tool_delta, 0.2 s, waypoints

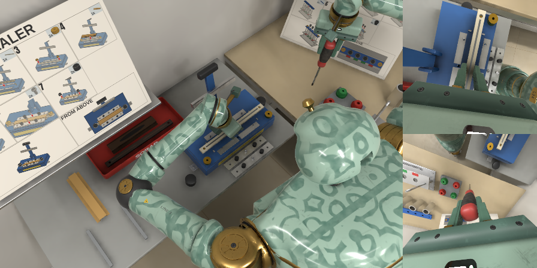R 366 810 731, 0 100 0, -95 0 30, 29. L 102 1006 590, 34 90 29, 64 1 -76, 17. Base. Camera 1096, 1 87 49, 100 -1 0

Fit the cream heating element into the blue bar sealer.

R500500500500500500472 L494500510500500500483 B500500500
